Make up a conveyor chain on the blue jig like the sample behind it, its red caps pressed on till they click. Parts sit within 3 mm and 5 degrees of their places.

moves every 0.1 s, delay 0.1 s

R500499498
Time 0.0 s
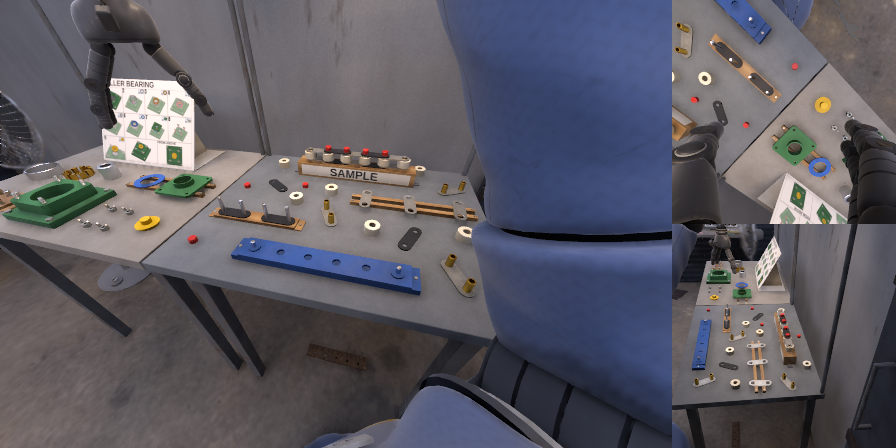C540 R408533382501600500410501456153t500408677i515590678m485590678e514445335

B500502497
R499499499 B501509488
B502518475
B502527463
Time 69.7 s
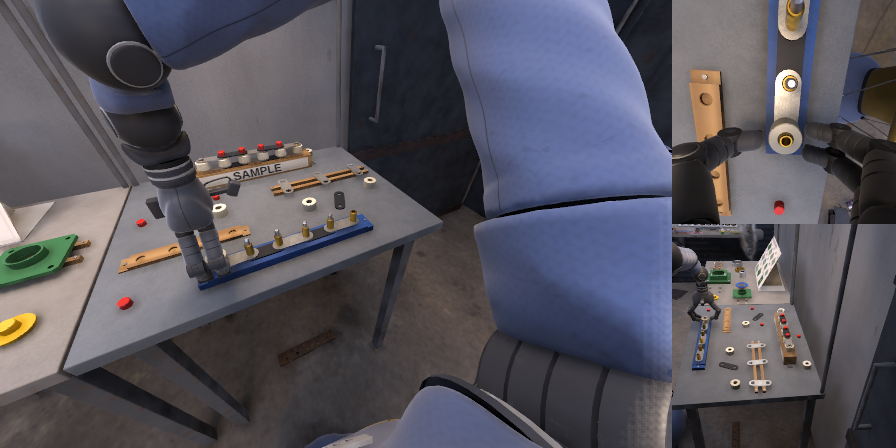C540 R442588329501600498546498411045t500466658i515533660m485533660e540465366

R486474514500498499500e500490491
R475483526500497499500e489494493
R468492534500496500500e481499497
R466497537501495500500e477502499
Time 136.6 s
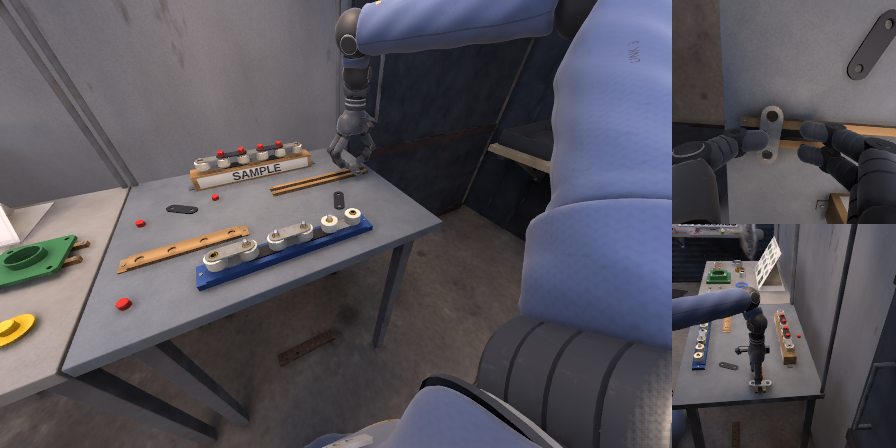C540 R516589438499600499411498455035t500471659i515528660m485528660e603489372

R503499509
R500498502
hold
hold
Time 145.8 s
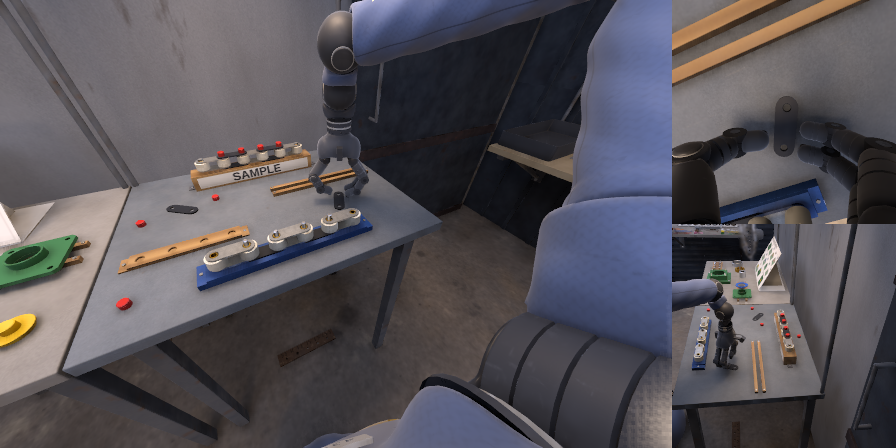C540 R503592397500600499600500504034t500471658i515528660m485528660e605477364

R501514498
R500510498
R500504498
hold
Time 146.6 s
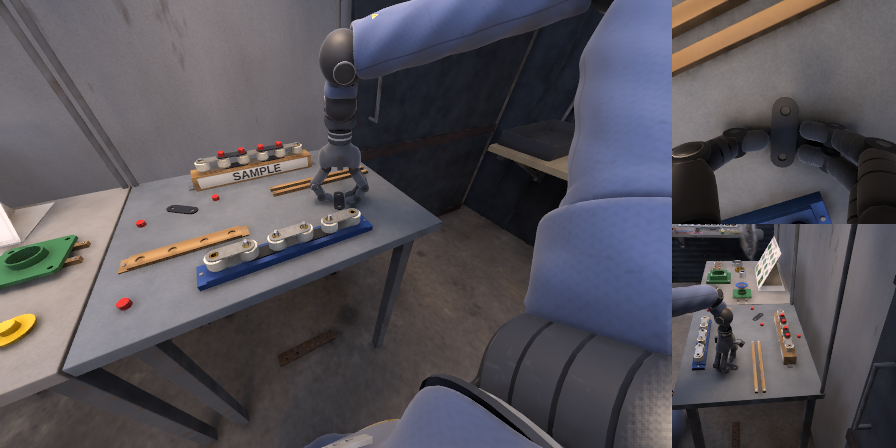C540 R504598396500600500600500504033t500472658i515527660m485527660e605480366

Rt500498500i500495500m500495500
Rt500498499i500499499m500499499
Rt500502498i500497498m500497498
Rt500507497i500495497m500495497
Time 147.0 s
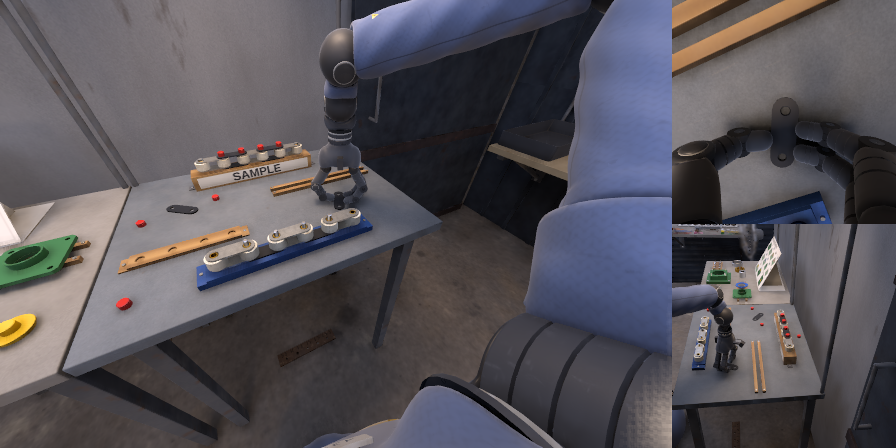C540 R504598396500600500600500504025t500475659i515522660m485522660e605480366

Rt500508497i500494498m500494498
hold
hold
hold
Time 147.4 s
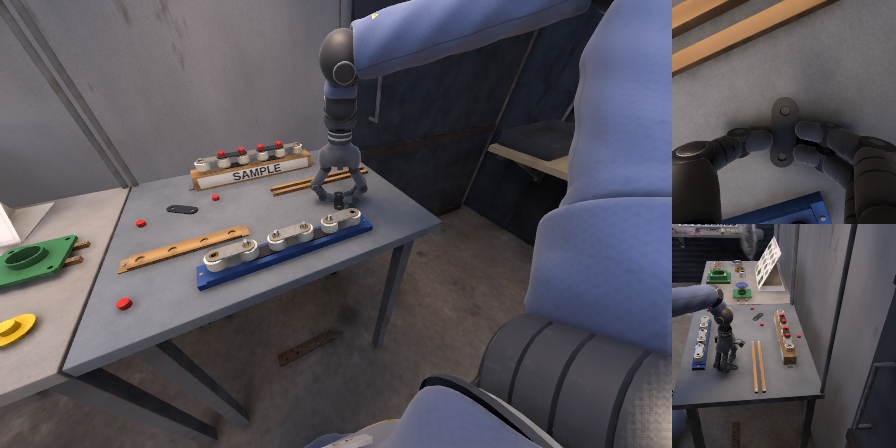C540 R504598396500600500600500504025t500475658i515522660m485522660e605480366

R499497499
R499491498
R497484495501502501500e502495494
R491480488501506501500e499491493
R483478478500511500500
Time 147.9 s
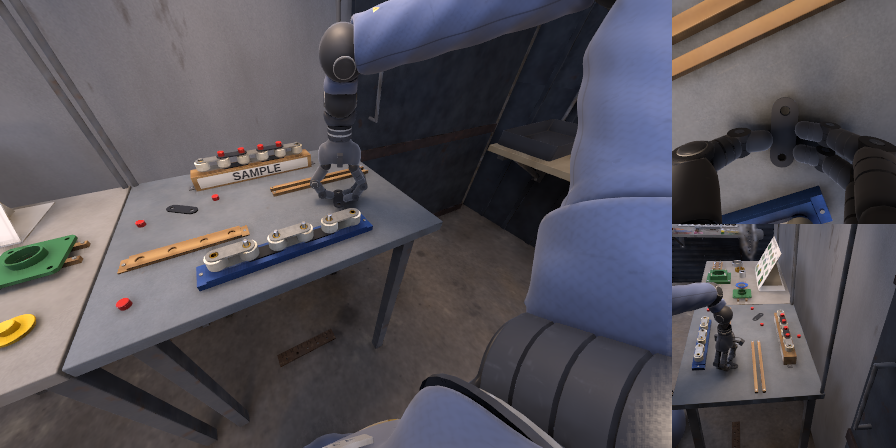C540 R503595395499600500600501502024t500475659i515522660m485522660e606479364

R476479469499516500500
R472481464500519500500
R471483462500521500500e480487498
R470484461499521500500e478486498
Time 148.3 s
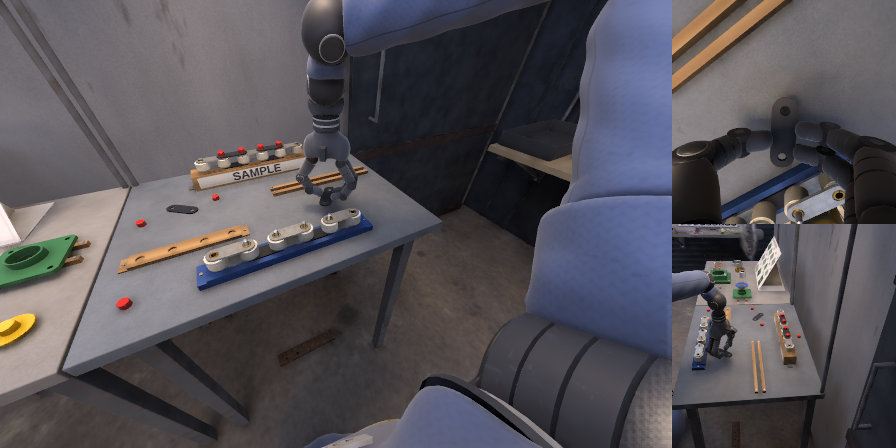C540 R494587384499600501598501480024t500475659i515522660m485522660e600473363

R470485461499521500500e478489500
R469487460499521500500e476490500
R469489460499521501500e475490500
R468489459499522501500e474491501
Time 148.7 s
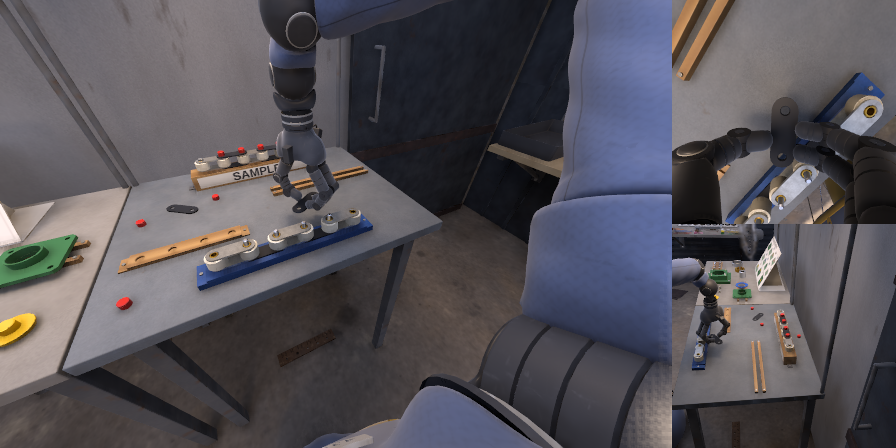C540 R482581367500600501587500450024t500475659i515522660m485522660e589466361

R469490459499522501500e472492501
R468493459499521501500e470493501
R470495462499520500500e469495502
R473498466499518500500e471497502
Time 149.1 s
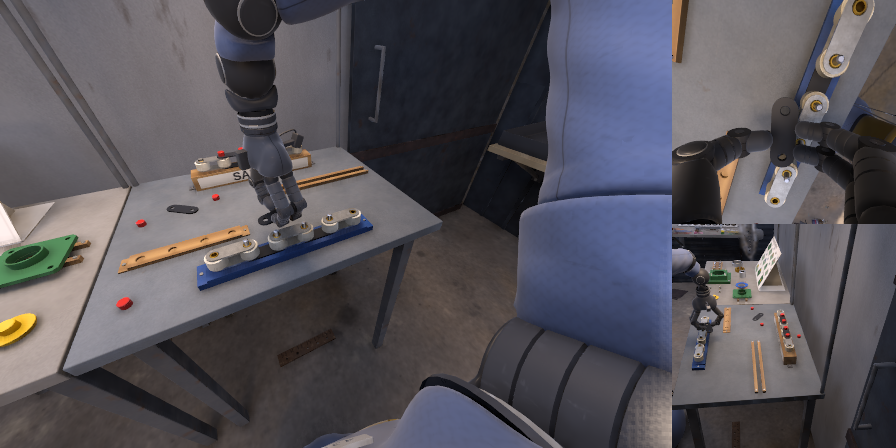C540 R468577350500600501566501425024t500475659i515522660m485522660e575461361

R478501472499515501500e478499502
R485502480499511501500
R492502488499506501500
hold
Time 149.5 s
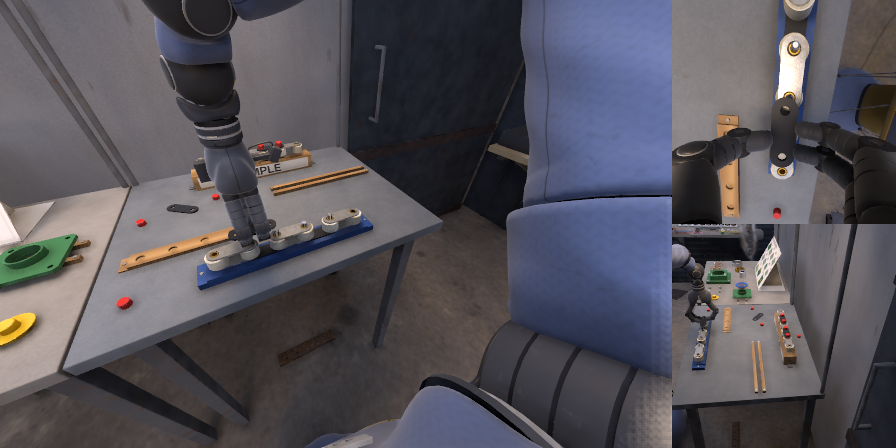C540 R459578338500600501547501412024t500475659i515522660m485522660e564459361

hold
R499499499
hold
hold
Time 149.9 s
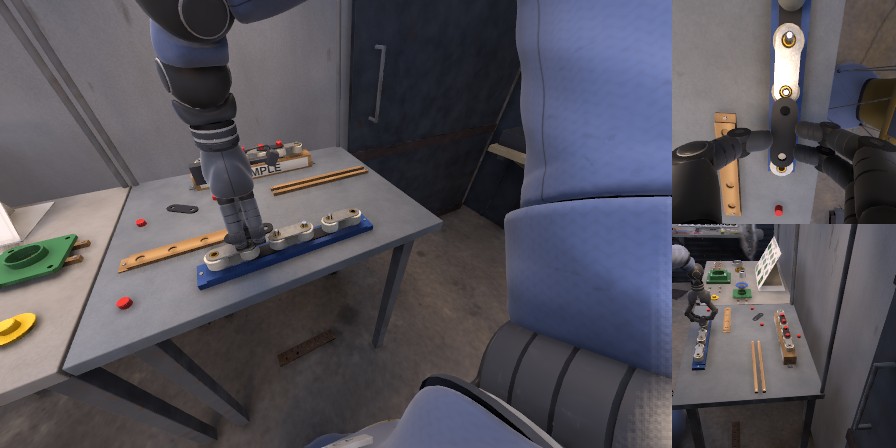C540 R458578337499600500545501411024t500475659i515522660m485522660e563459361

R505500501
R510502504
R511506504
R508510503500499499500
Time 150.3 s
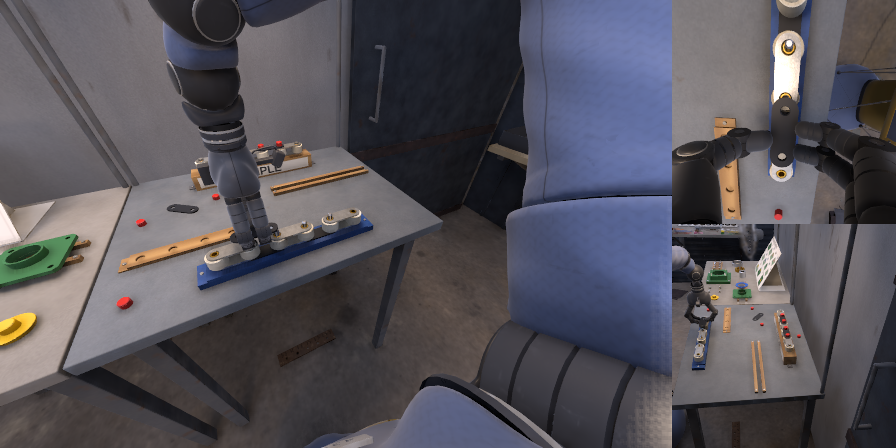C540 R461579338499600500545501411024t500475659i515522660m485522660e565460362

R503512501
R500511499
R499507498
Re501500500
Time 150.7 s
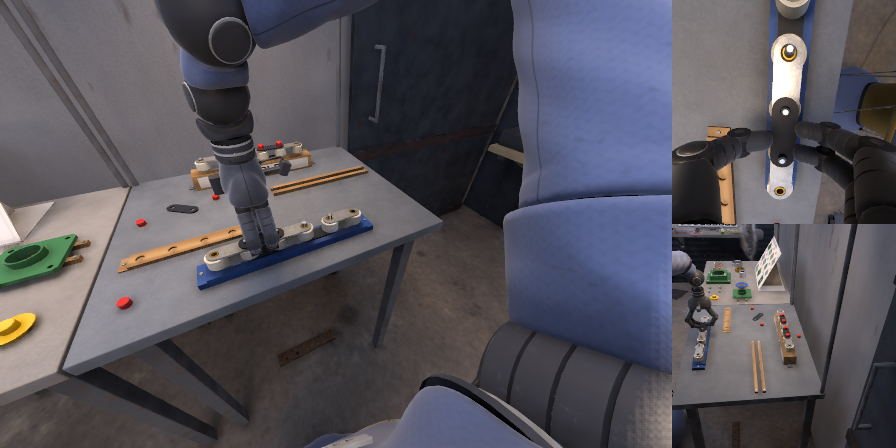C540 R463584339500600500546500411024t500475658i515522660m485522660e565463364

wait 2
Rt500506498i500495498m500495498
Rt500502499i500498499m500498499
Rt500499500i500501500m500501500
Rt500498500i500502500m500502500
Rt500496500i500504500m500504500
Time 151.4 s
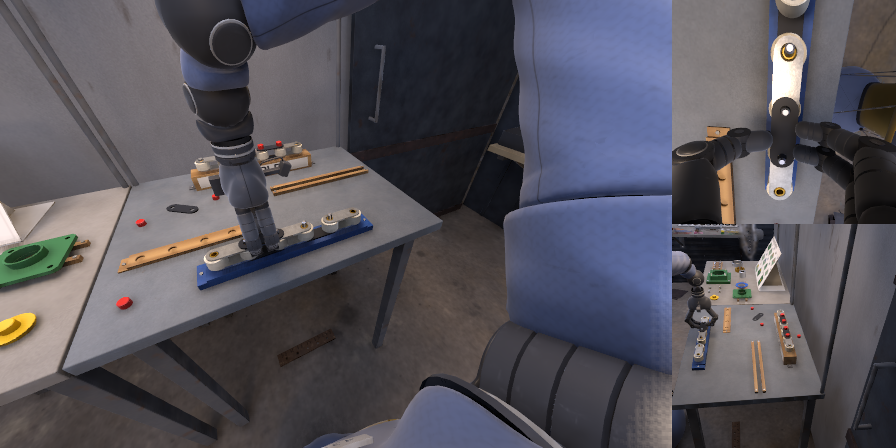C540 R463584339500600500546500411025t500475658i515522660m485522660e565463364

Rt500496500i500505500m500505500
R500499499
hold
hold
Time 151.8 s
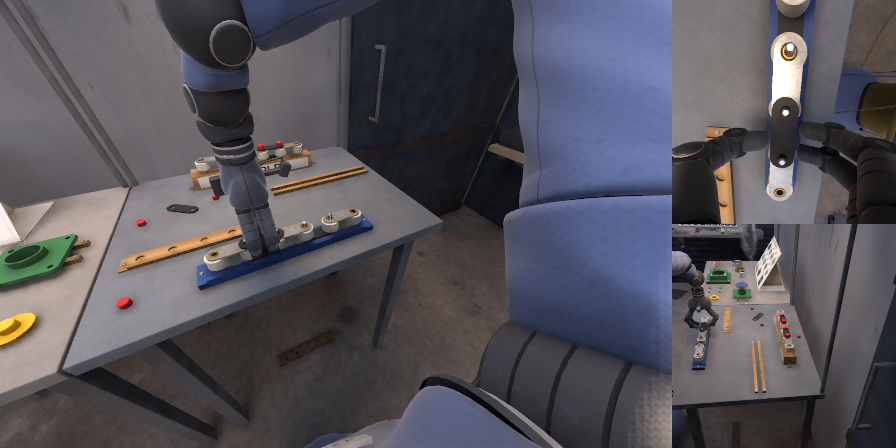C540 R463585339500600500546500411034t500471658i515527660m485527660e565463364

hold
R499497499
R499492499
R498486500500501500500
R489484506500503500500
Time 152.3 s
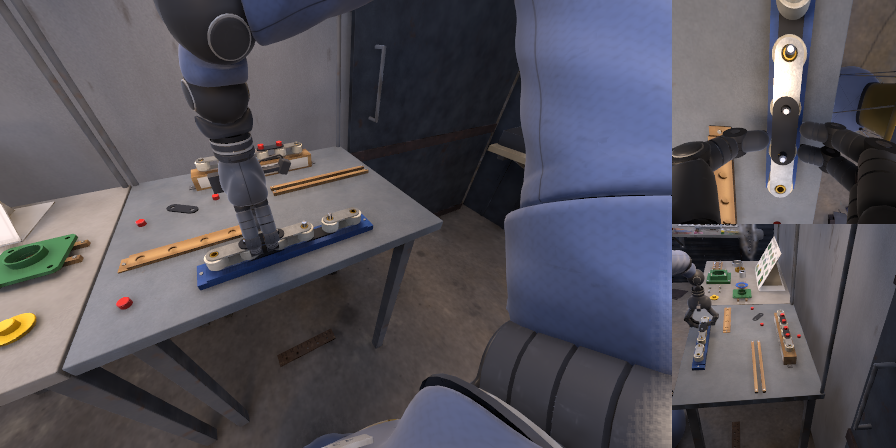C540 R463582339500600500546500411034t500471658i515527660m485527660e566462363

R477486513500506500500
R465493520500508500500e472498502
R459500524501510500500e465501504
R458505525501511500500e462507507
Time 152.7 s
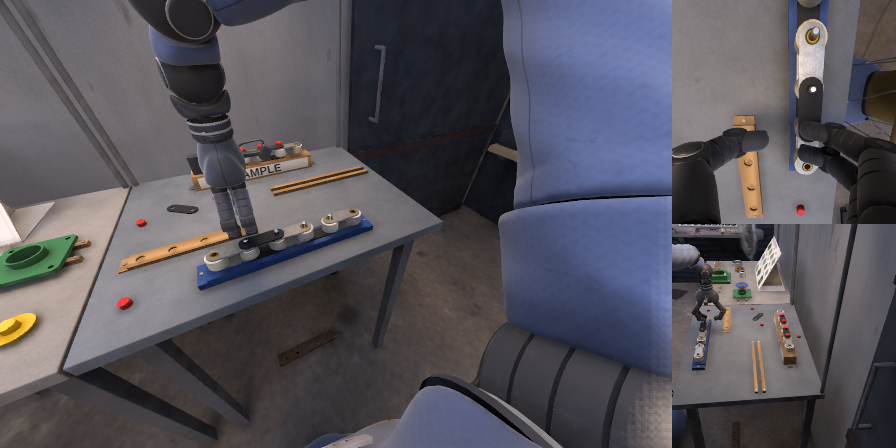C540 R451579346500600500537500407034t500471658i515528660m485527660e559461363

R458507526500511500500e462510508
R458508526501511501500e462510507
R457509526501511501500e462512507
R457509525501511501500e461514506
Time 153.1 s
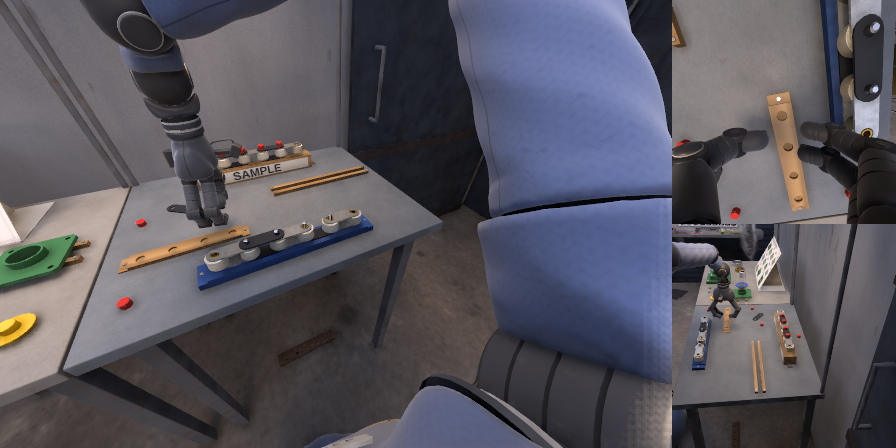C540 R433582358501600500521499402034t500471658i515528660m485527660e542464365

R458510526501511501500e462515505
R458511526501510501500e461516504
R457510526501511501500e459517503
R458510525501511501500e459518502
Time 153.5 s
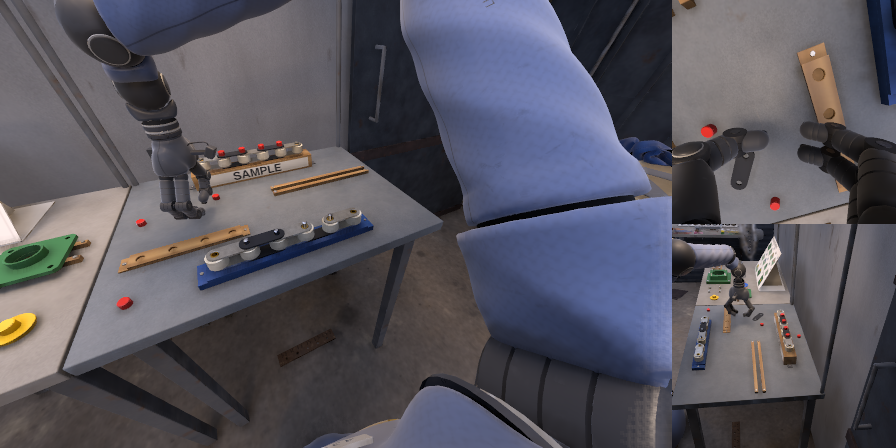C540 R414587370501600499505499400034t500471658i515528660m485527660e524469367

R459510525501511501500e460519501
R461509523501510501500
R466507520501508501500
R475504515501506500500
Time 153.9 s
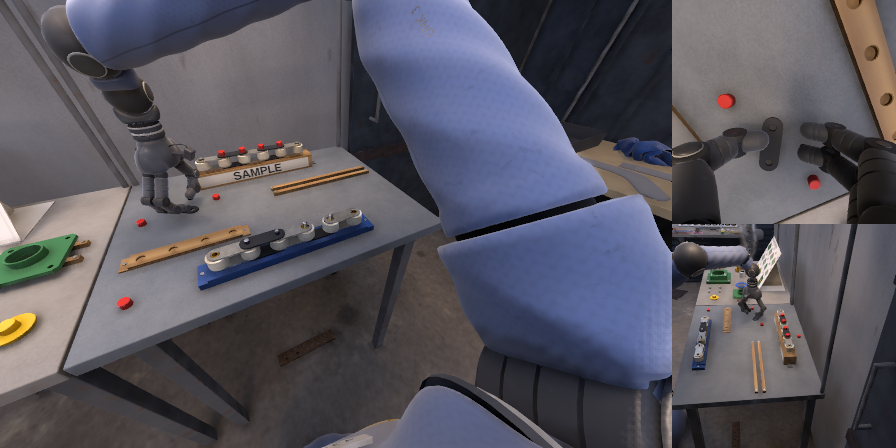C540 R397591380500600499489499401034t500471658i515528660m485527660e507477366

R484501510501505500500
R491499504
hold
hold
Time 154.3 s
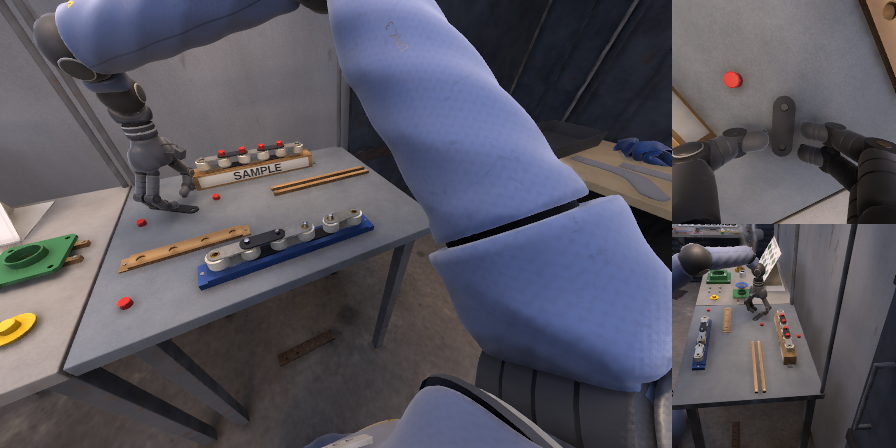C540 R391592384501600499483499401034t500471658i515528660m485527660e499480365

R500499499
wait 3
R499500499
hold
hold
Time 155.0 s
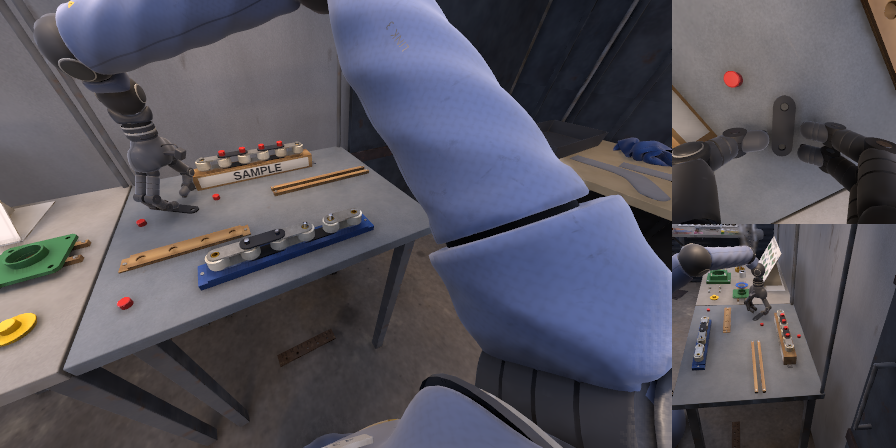C540 R391592385500600500484500401034t500471658i515528660m485527660e499481365

hold
R500506499
R500513499501500500500
R500514499
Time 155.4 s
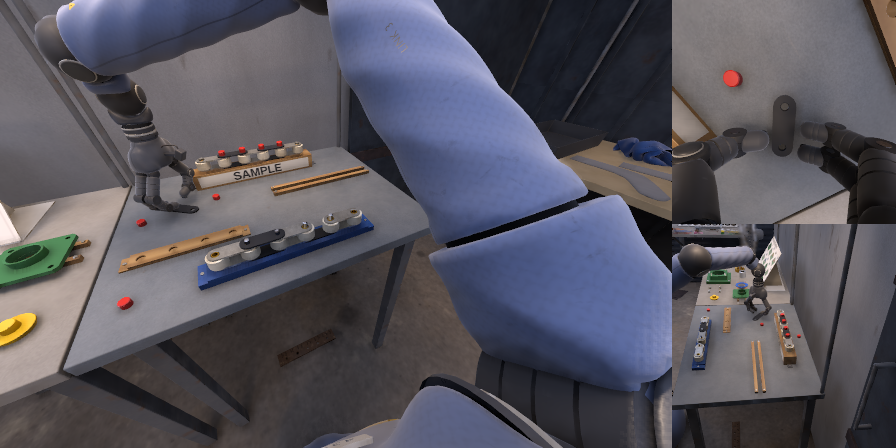C540 R391594385500600500484500401034t500471658i515528660m485527660e499481366

R500510499
R500505499
hold
hold
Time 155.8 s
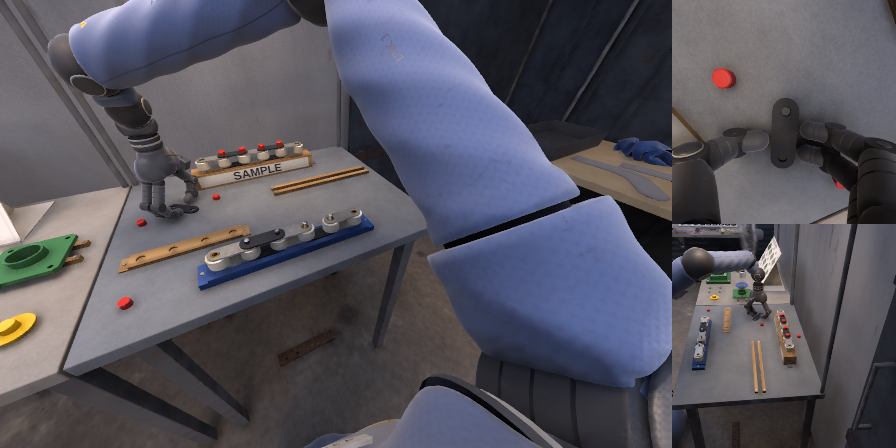C540 R391599385500600500484500401034t500471658i515528660m485527660e498484367

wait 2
Rt500507500i500495500m500495500
hold
Ri500495500m500495500
Rt500499500i500495500m500495500
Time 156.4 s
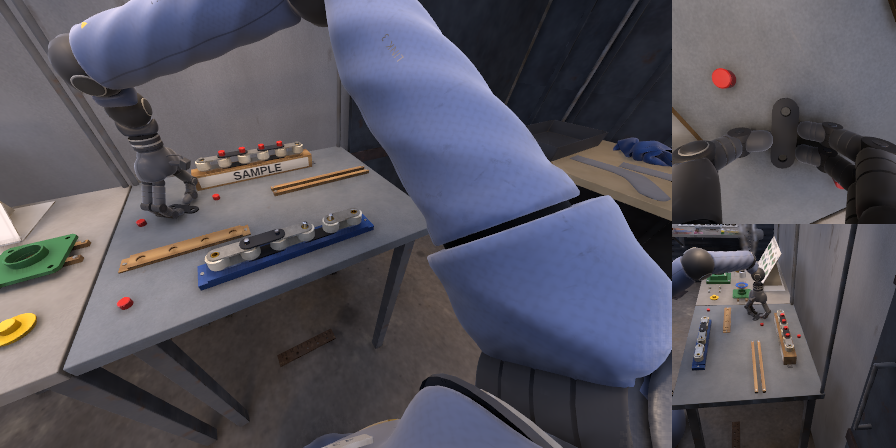C540 R391599385500600500484500401025t500476659i515524660m485524660e498484367

Rt500499499i500499499m500499499
Rt500502498i500497499m500497499
Rt500506497i500497498m500497498
Rt500507497i500496498m500496498
Rt500508497i500495498m500494498
Ri500494498
R499498499
R499496499
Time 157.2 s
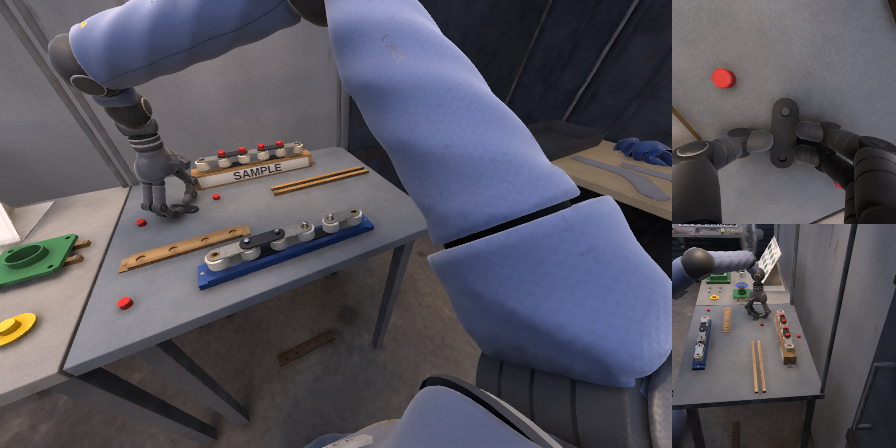C540 R391599385500600500484500401024t500476659i515522660m485522660e498484367

R502492498500499500500
R507486496500498500500e507491497
R516483493500497500500e516487499
R529484488500495500500e528486503
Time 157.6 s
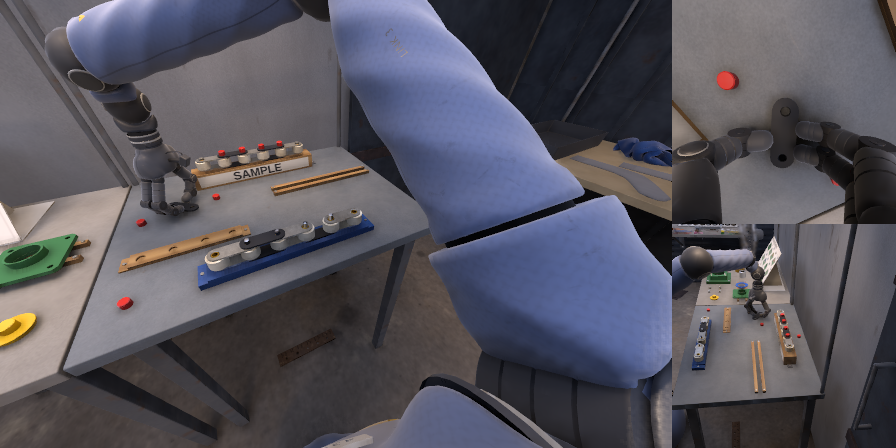C540 R392596384500600500485500401024t500476659i515522660m485522660e500481366

R539486485500493500500e538486505
R545487483500491500500e543486505
R547487482500491500500e545486504
R548488481500491499500e545487503
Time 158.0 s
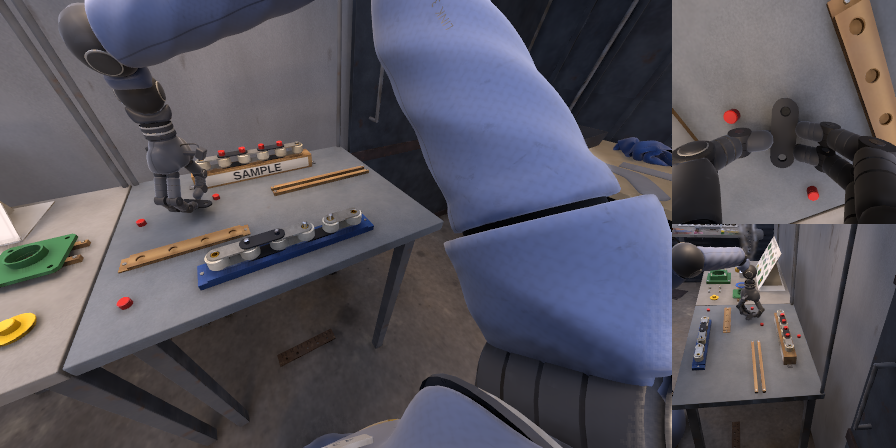C540 R408590379499600501495501400024t500476659i515522660m485522660e516474368

R547489482499491499500e543488501
R547489482499491499500
R547489482499491499500
R548489481499491499500
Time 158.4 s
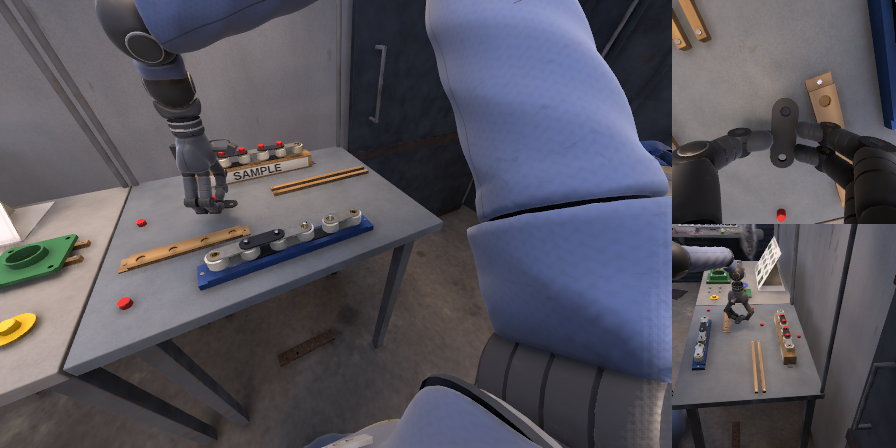C540 R428585371499600501509501400024t500476659i515522660m485522660e537468368

R548490481500491499500
R547491482500491499500e544493493
R548491481499491499500e545494492
R548491481499490499500e546496491
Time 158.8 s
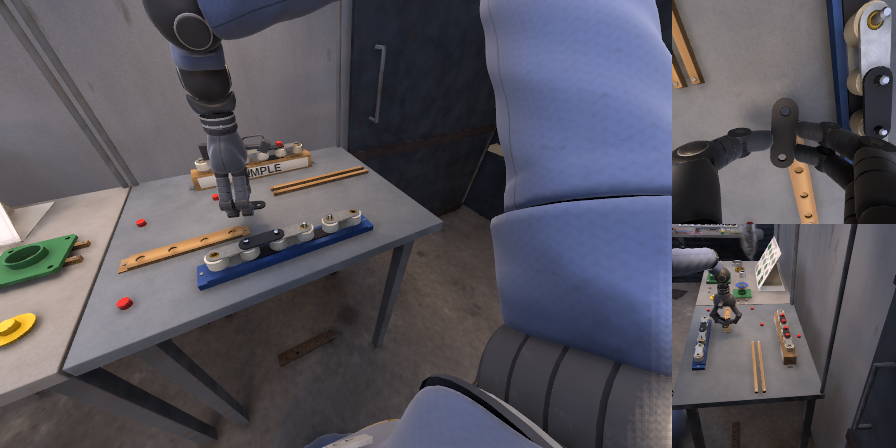C540 R449581364499600501522502403024t500476659i515522660m485522660e558465366

R548492482500490499500
R548493482500491498500
R546494483499492498500
R541496484499492499500e542504491
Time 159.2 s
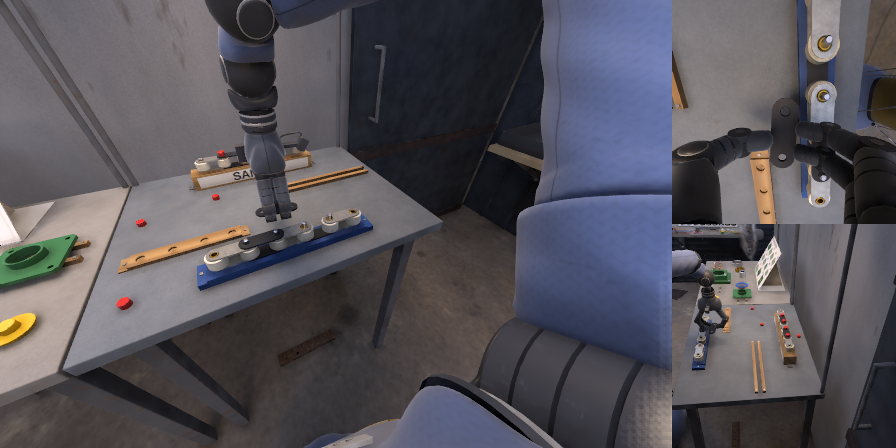C540 R470578356499600501536502407024t500476659i515522660m485522660e579463362

R532499487499493499500e534504492
R522501491500496499500
R512503494500498499500
hold
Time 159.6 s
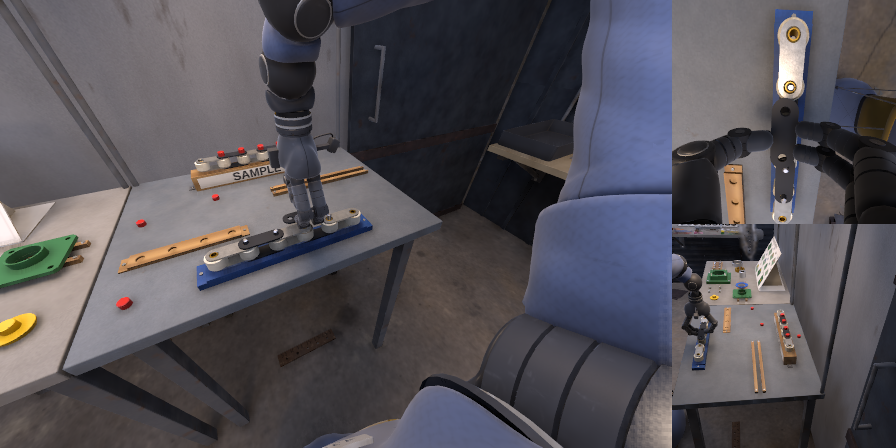C540 R485578351499600501545501411024t500476659i515522660m485522660e593465359

hold
hold
R506499502500500499500
R511501505
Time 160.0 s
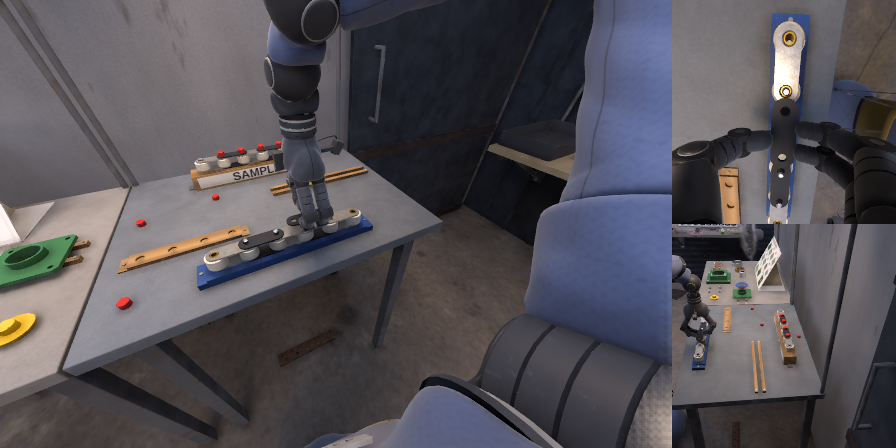C540 R486579351500600500545501411024t500476659i515522660m485522660e594465359

R511505505
R508509503
R504511501
R501511499
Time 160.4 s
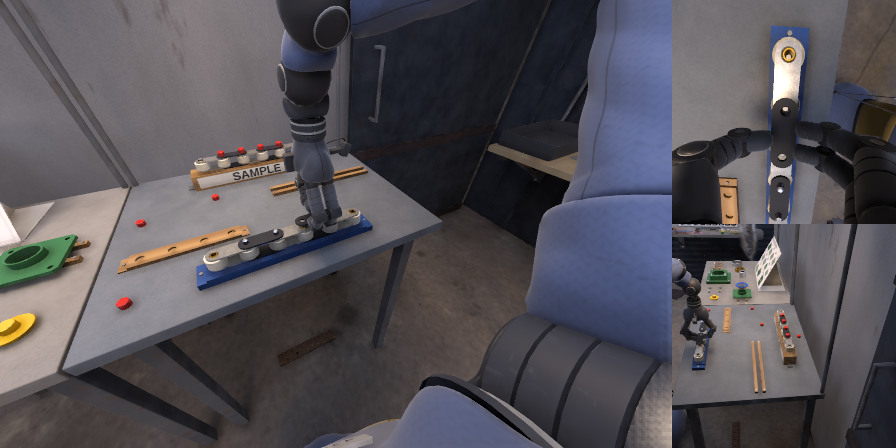C540 R490581353500600500545500411024t500476659i515522660m485522660e598468359

Re501503503
R500501499
hold
hold
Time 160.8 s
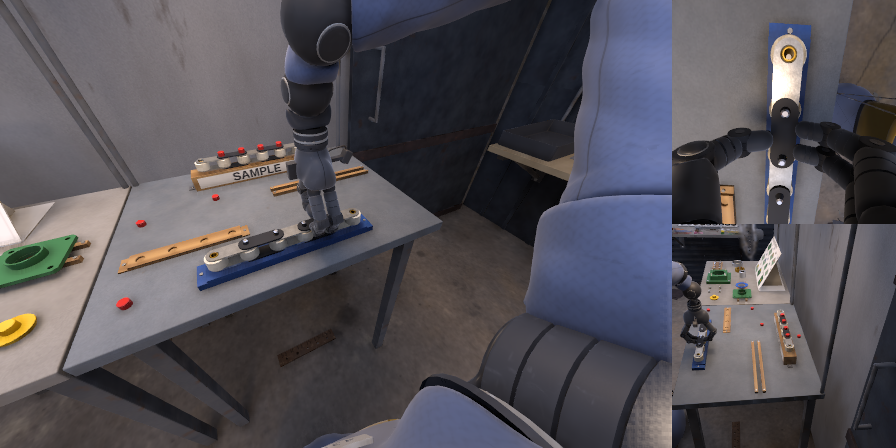C540 R491585353500600500546500411024t500476659i515522660m485522660e597469361

Rt500504498i500497499m500497499
Rt500499500i500499500m500499500
Rt500498500i500502500m500502500
Rt500497500i500503500m500503500
Rt500496500i500505500m500505500
Rt500496500i500504500m500504500
Rt500498500i500503500m500503500
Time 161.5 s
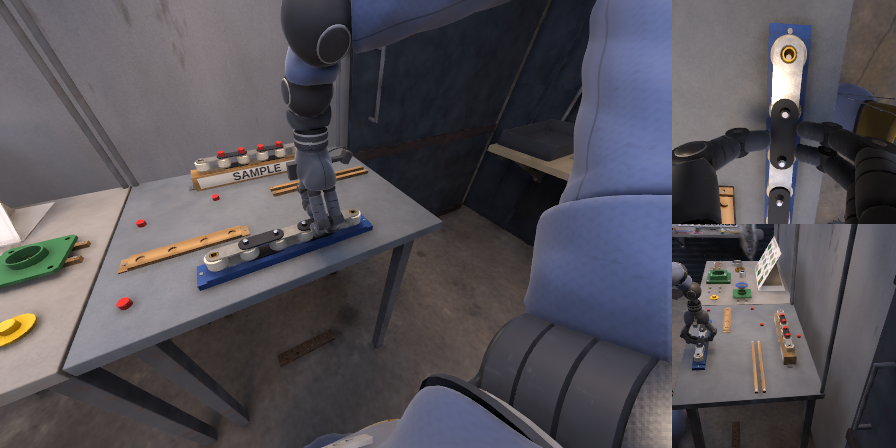C540 R491585353500600500545500411029t500473659i515525660m485525660e597469361

hold
hold
hold
R498494499
R497487499
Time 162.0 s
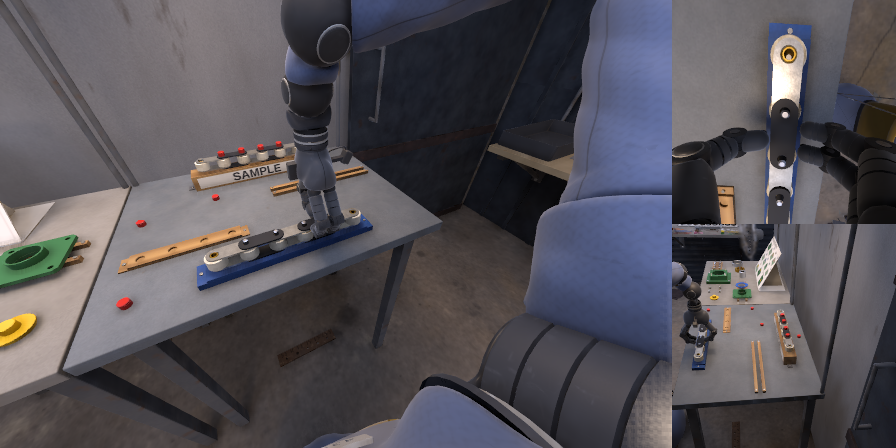C540 R491585353500600500545500411034t500471659i515527660m485527660e597469361

R488483500
R472483502e477489499
R457488504e461488504
R449494505e453491508
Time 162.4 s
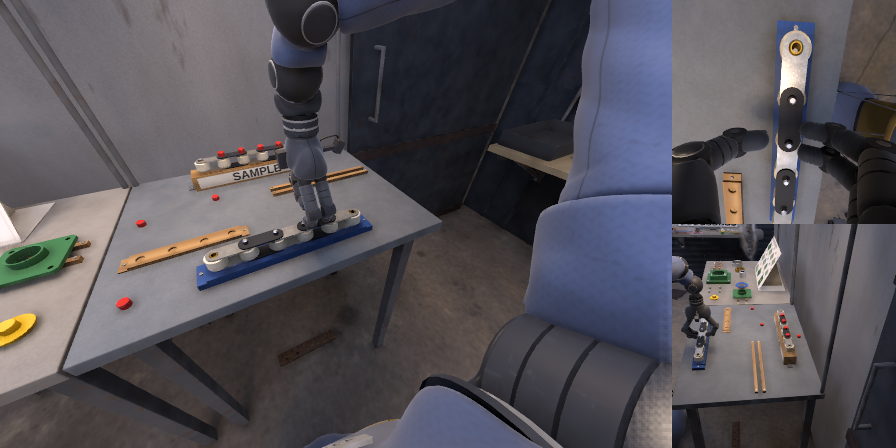C540 R485579354500600500545500411034t500471659i515528660m485527660e592466360

R446500505e449494510
R445503505e448498510
R446504506500500501500e449501509
R446505506e450503508
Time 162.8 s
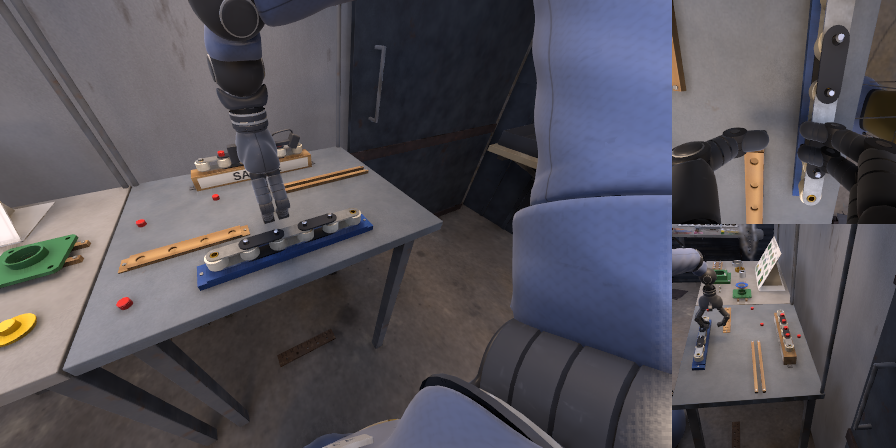C540 R462578357501600500546500411034t500471659i515528660m485527660e569462363

R446506506e449505506
R446508506e449507505
R445508506e449508503
R446508505e450509502
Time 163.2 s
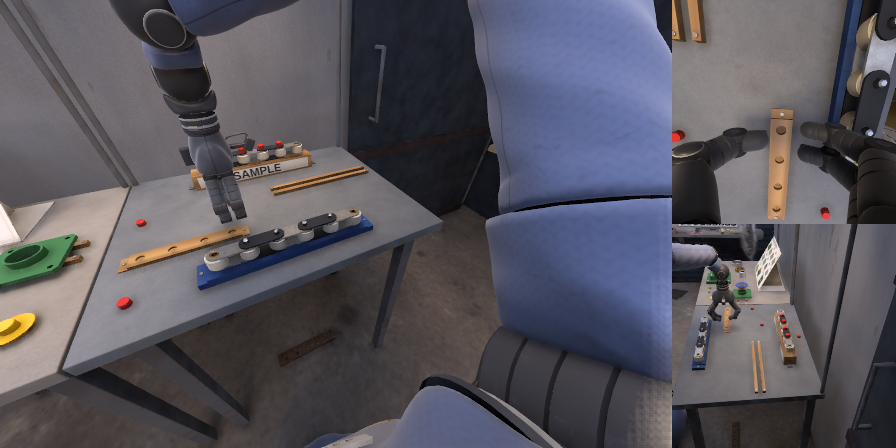C540 R439581360501600500546499411034t500471659i515528660m485527660e545463364

R447508505e450510500
R447509506e450512498
R447509507e450514497
R447509506e450514495
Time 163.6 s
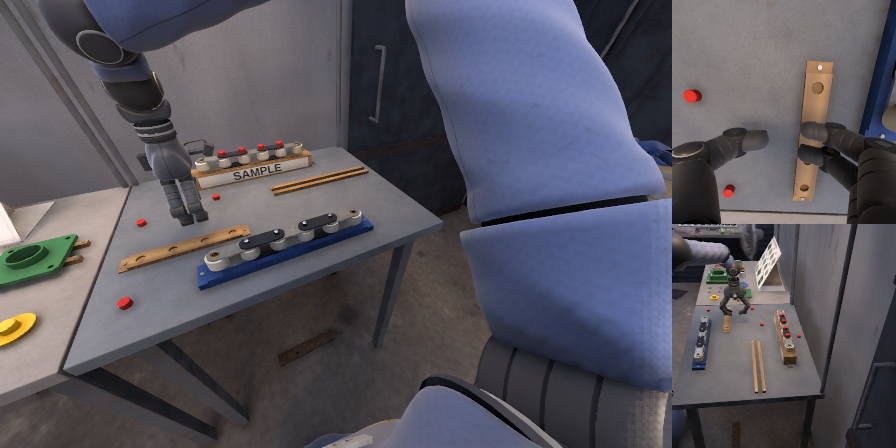C540 R415586362501600499546499411034t500471659i515528660m485527660e522466363

R446509506e450515492
R446509506e450517490
R449508506e452517488
R452507505
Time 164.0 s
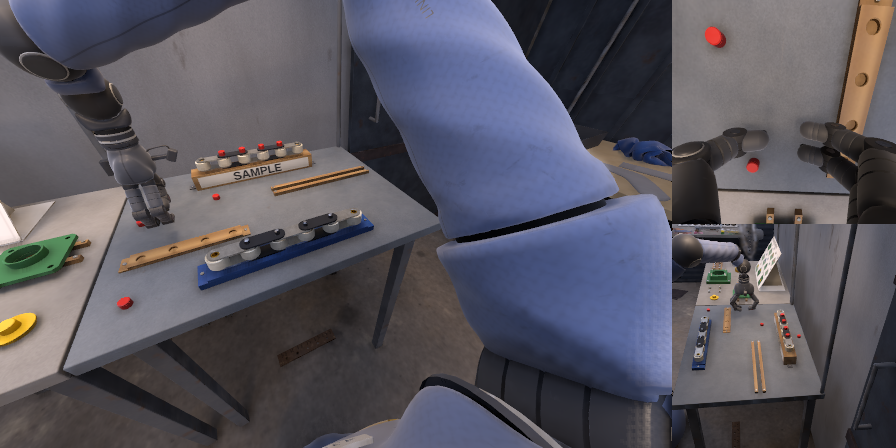C540 R392590365501600499546499411034t500471659i515528660m485527660e500472359

R461504504
R473502503
R484500502
R494499501
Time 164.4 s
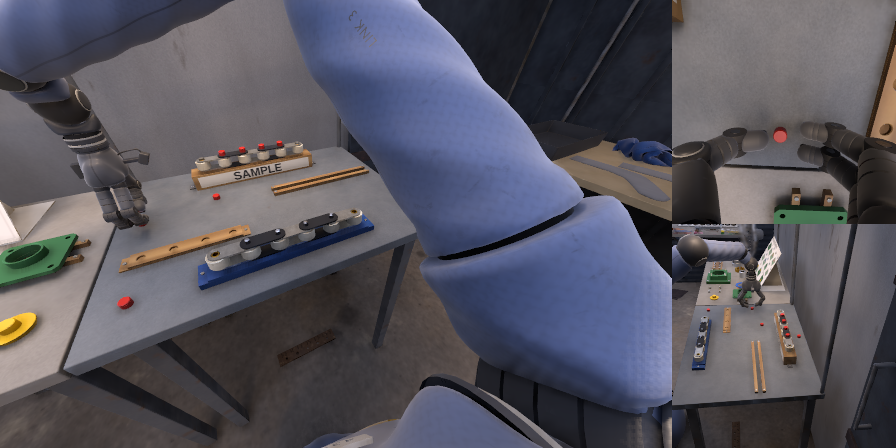C540 R375593367501600500546499411034t500471659i515528660m485527660e484478353

hold
R501499499500500500500
hold
hold
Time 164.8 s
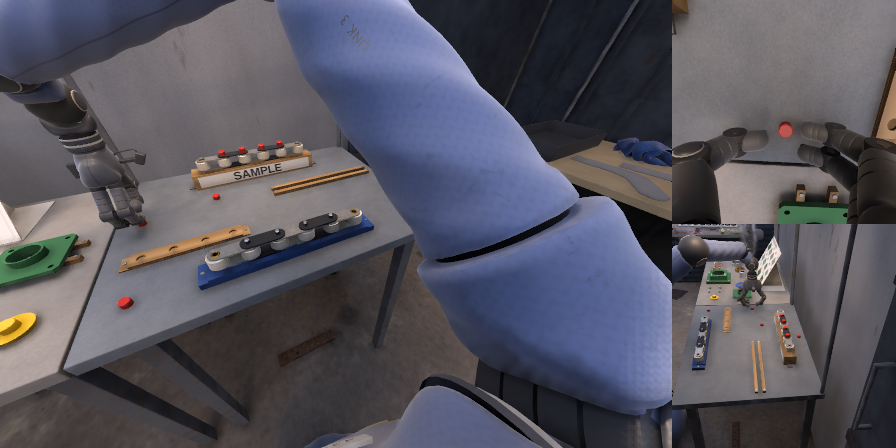C540 R373593368500600500546500411034t500471659i515528660m485528660e482478353

R500507499t500506500i500495500m500495500
R500514499500501501500
R499515499i500495500m500495500
R499511500500500500500t500501499i500499499m500499499
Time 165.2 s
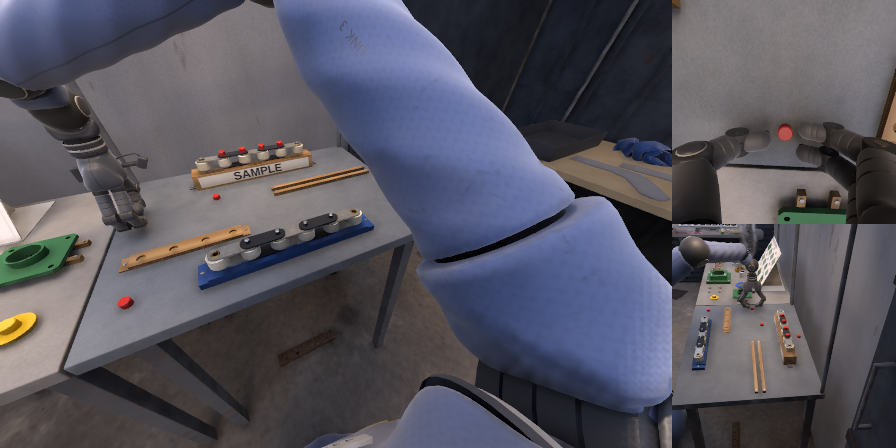C540 R373596368500600500545500411028t500475659i515525660m485525660e482480355

R500505499t500501500i500498500m500498500
Rt500499499i500498499m500498499
Rt500502499i500496499m500496499
R500500499t500506497i500494498m500494498
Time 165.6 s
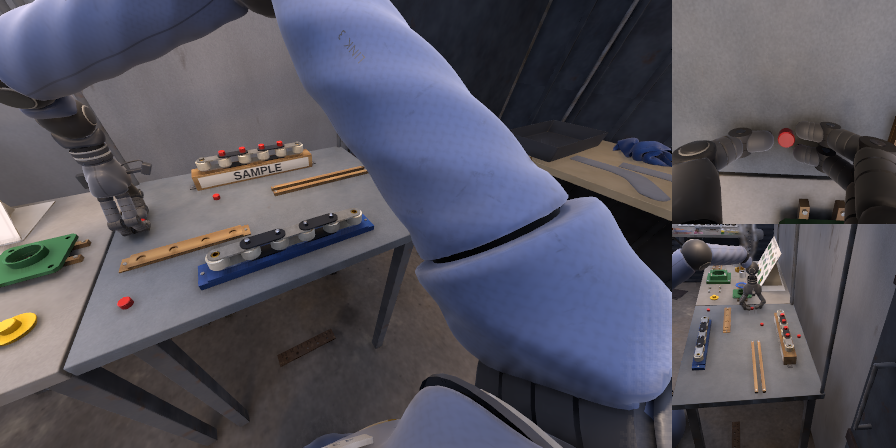C540 R373599368500600500545500411023t500477658i515522660m485522660e482482356

Rt500505498
hold
Rt500501500i500498500m500498500
Rt500499501i500500501m500500501
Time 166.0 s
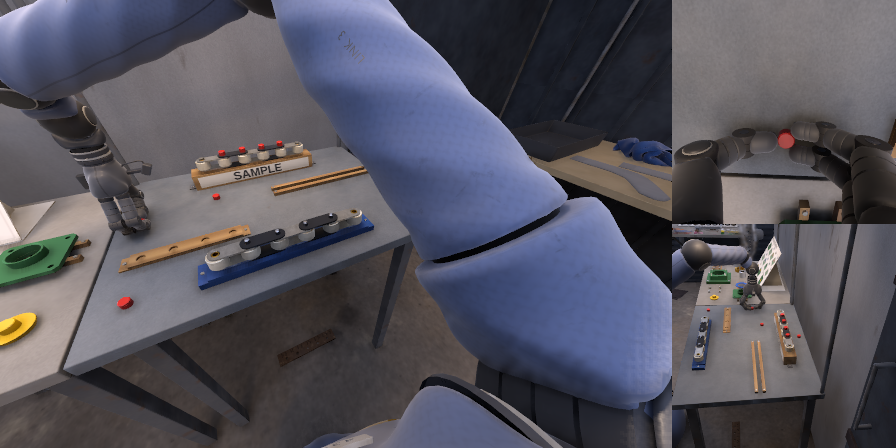C540 R373599368500600500545500411013t500481656i515517658m485517658e482482356

hold
Rt500499501i500500501
Rt500500501i500499501m500500501
hold
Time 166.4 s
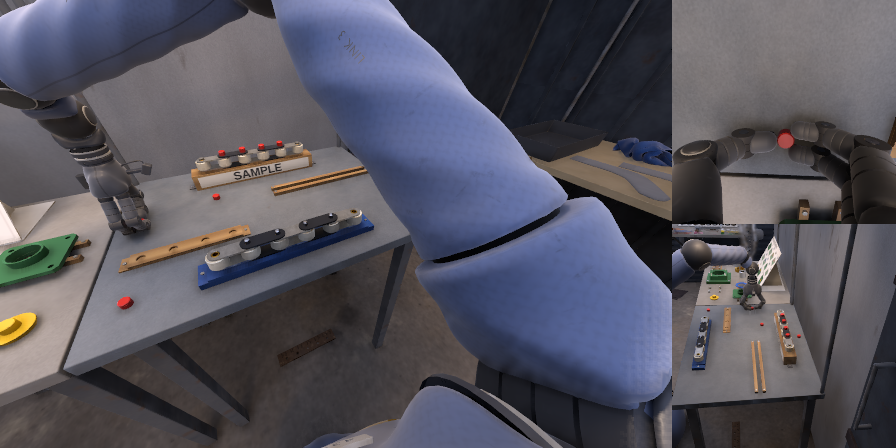C540 R373599368500600500545500411014t500480657i515517659m485516659e482482356

Rm500499500
Rt500501500i500499500
Rm500499500
Ri500499500
